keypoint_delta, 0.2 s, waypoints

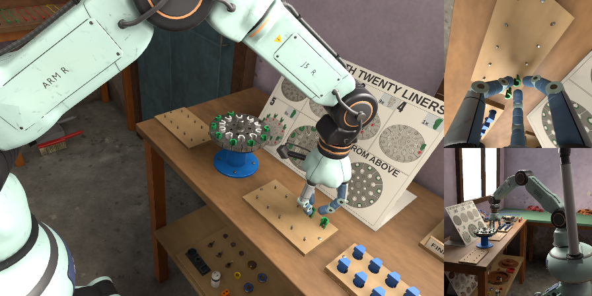R 237 522 511, 0 100 -1, 79 0 61, 19, tips 0 -17 146, 15 9 147, -15 9 147. Base. Camera 568, 4 60 80, 100 -7 0

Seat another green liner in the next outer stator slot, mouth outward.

R500506500503501503496501497t500502500i498499500m503499500 B500500500
